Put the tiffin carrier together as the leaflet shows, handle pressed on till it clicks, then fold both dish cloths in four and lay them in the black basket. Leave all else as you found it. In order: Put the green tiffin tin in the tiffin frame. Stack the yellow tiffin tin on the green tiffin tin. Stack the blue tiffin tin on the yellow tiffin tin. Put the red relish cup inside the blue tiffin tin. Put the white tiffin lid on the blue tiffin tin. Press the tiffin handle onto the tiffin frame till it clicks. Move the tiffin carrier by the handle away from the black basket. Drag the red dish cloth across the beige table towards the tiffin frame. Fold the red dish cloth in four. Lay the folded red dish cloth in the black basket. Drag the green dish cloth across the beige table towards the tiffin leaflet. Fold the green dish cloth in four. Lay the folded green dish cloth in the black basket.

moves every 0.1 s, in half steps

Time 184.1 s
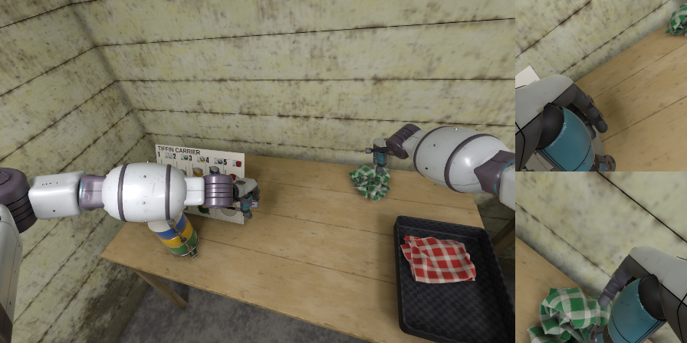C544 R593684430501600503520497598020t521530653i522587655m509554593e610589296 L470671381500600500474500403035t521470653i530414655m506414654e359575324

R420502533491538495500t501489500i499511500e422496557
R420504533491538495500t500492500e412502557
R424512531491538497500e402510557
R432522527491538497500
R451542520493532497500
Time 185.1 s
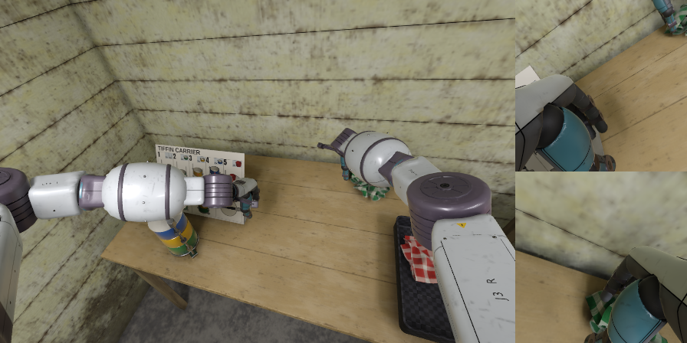C544 R572699439502600491561506579034t521520653i522596655m509554593e571601315 L470671381500600500474500403035t521470653i530414655m506414654e359575324

hold
hold
R508520499
R512538498
R512546496
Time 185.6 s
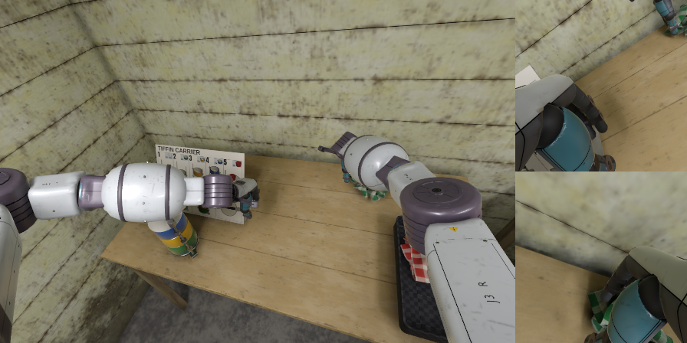C544 R573703438502600491561505579034t521520653i522596655m509554593e569604315 L470671381500600500474500403035t521470653i530414655m506414654e359575324

R510538498
R508530501
R504528497
hold
R502516498
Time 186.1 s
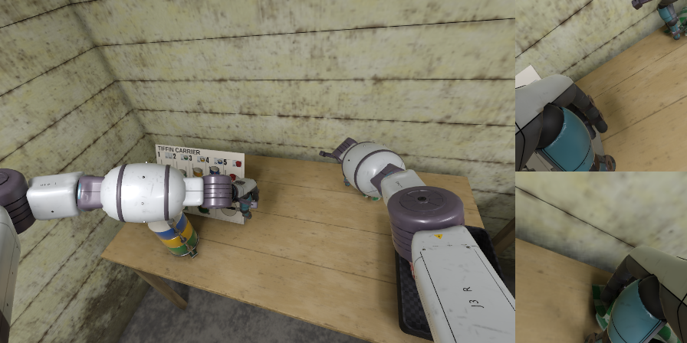C544 R575708438503600493560504580034t521520653i522596655m509554593e564608314 L469671381500600500474500403035t521470653i530414655m506414654e359575324

hold
hold
hold
R489514494496500503500 L486496502501492496500
R477512494 L470490501501482492500
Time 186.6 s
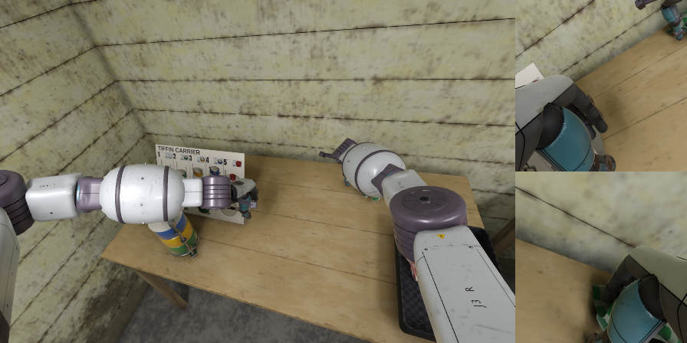C544 R574708438504600494561503579034t521520653i521596654m509554593e565608314 L468671381502600500478501403035t521470653i530414655m506414654e358575323

R462510492i500502501e499492504 L455488499500474486500
R448510492e497490505 L449486498499472484500
R435510488497496505500i500496500e500490502 L443486497499470484500
R427510486497492505500i501494500e502492500 L443484499501468484500
R422510482497492505500i501492500 L447484497501468482500
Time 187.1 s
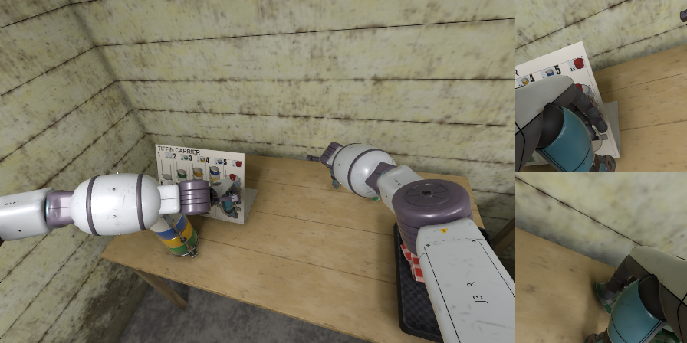C544 R560708437503600494559503581037t521520653i521601655m509554593e567605315 L454667380516599503504502400035t521470653i530414655m506414654e346577313

R424510480497492505500i501492500 L448490494499470484500
R423510476497492507500i501491499 L455488497500474486500
R424510472497492507500 L463490498500478490500
R425510466497492505500i501493499e510490500 L480498499499488494500
R428510459497492505500i501494500e512486500 L494500501e497492496
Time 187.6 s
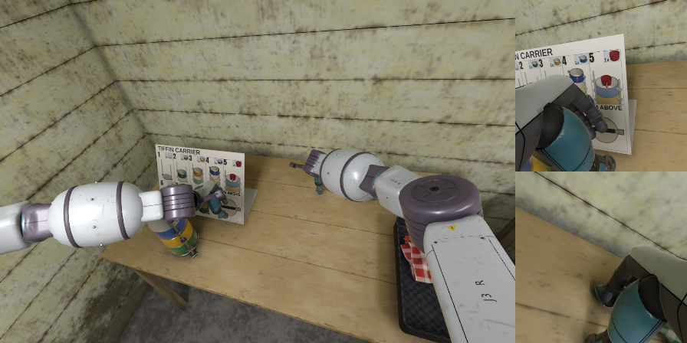C544 R541708430502600496553503584034t521520653i521595654m509554593e569602315 L446665379525597506522500403035t521470653i530414655m506414654e337578303

R433508452497492505500i501495500
R437508448497492505500
R440510443496492503500
R441510439494492503500i501497500e520492497
R443510434494492503500e520490497
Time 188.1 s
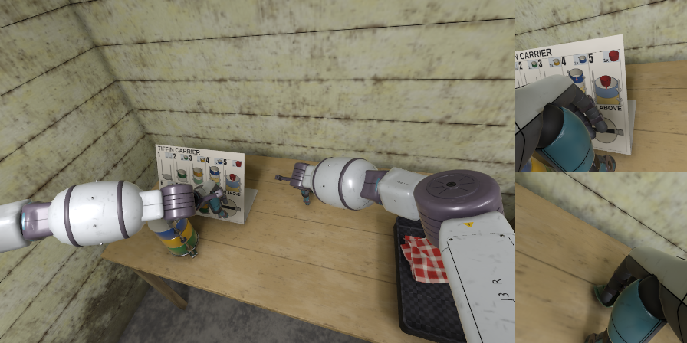C544 R526708417501600496548503588033t521520653i522594654m509554593e575599314 L446665379525597506522500403035t521470653i530414655m506414654e338577304

R447510434496492503500i501498500e517492495
R445510434496492503500e513496494
R447510436494492503500e510498496
R447510434494492503500e508500497
R447510434496492503500i500497500e506502497
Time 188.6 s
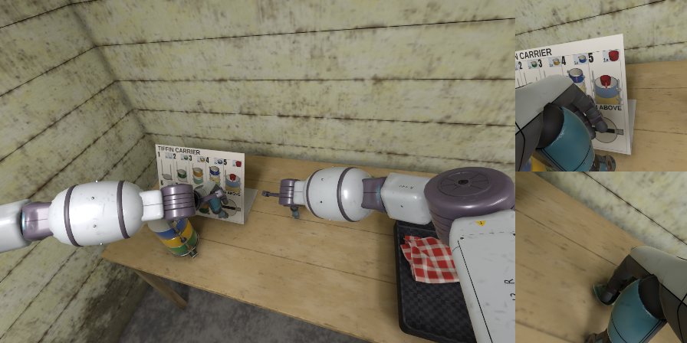C544 R512708402500600497542503591034t521520653i522595654m509554593e578597313 L446665379525597506522500402035t521470653i530414655m506414654e338577304

R445510434496492503500e502504498
R447510434496492503500e500504500
R447510434494492501500i501497500e496504501
R447510434494492501500e494506501
R445510434496492503500e492508501
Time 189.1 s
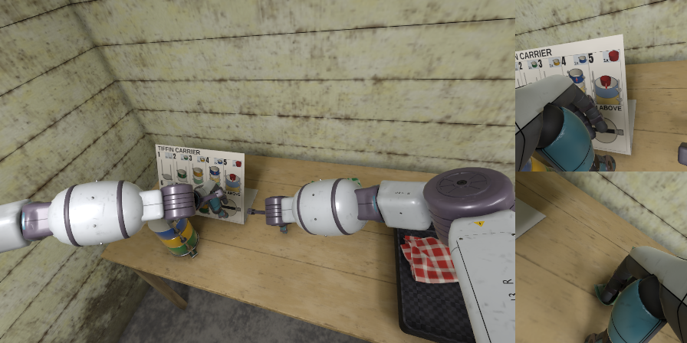C544 R498708386500600497536503593034t521520653i521596655m509554593e578597313 L446665379525597506522500402035t521470653i530414655m506414654e338577304

R445510434496492503500e490508502
R447510434494492501500e488510502
R447510434494492501500e486510502
R447510436496492503500i501496500e484512503
R447510438496492503500e482512503
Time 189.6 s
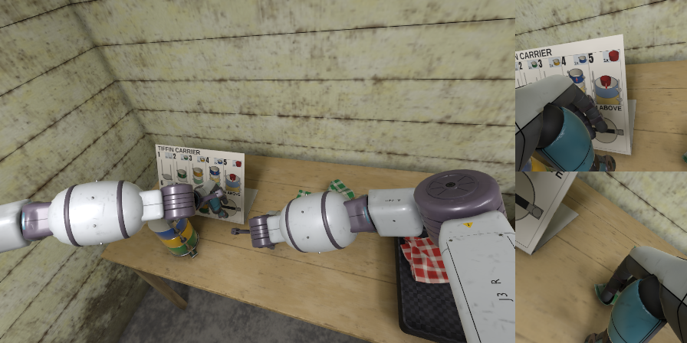C544 R485708371499600497529503596035t521520653i521597654m509554593e575599314 L446665379525597506522500402035t521470653i530414655m506414654e338577304

R452510443i501495500e480512503
R459510448494496501500e480512503
R467510457494496501500e484512503
R472510466496496501500e486510502
R484510478
